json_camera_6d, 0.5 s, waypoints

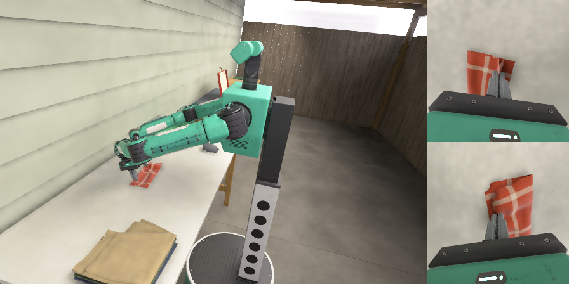R -436 146 1607, 22 91 35, 96 -15 -22, 2. L -452 214 1449, 21 91 35, -97 14 22, 2. Base. Camera 845, 10 -91 -40
{"right": {"position": [-0.436, 0.146, 1.607], "rotation": [0.151, -0.386, 0.910, 0.964, -0.145, -0.221], "gripper": 0.002}, "left": {"position": [-0.452, 0.214, 1.449], "rotation": [-0.155, 0.381, -0.911, -0.965, 0.137, 0.222], "gripper": 0.002}, "base": [0.000, 0.000, 0.000]}

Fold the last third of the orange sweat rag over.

{"right": {"position": [-0.440, 0.146, 1.608], "rotation": [0.151, -0.387, 0.910, 0.965, -0.144, -0.221], "gripper": 0.012}, "left": {"position": [-0.456, 0.214, 1.450], "rotation": [-0.155, 0.380, -0.912, -0.966, 0.136, 0.221], "gripper": 0.012}, "base": [0.000, 0.000, 0.000]}
